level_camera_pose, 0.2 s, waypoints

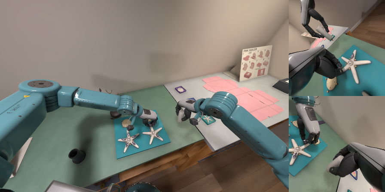R 194 430 294, 0 100 0, -34 0 94, 21, tips 16 27 124, 21 64 126, 4 62 124. L 34 510 288, 6 100 0, -97 6 -25, 7, tips 15 -35 124, 22 -56 126, 4 -58 125. Base. Head 10 44. Camera 571, 0 70 72, 100 0 0
R549608323500600500466500594021t500500500i500500500m500500500 L509628322506600500403506475007t500500500i500500500m500500500 B500500500 E500500

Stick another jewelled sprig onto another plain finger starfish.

R548608323500600500466500594006t501507499i500494499m500499500 L511631321507599493404505473004t500498499i500502500m500501501
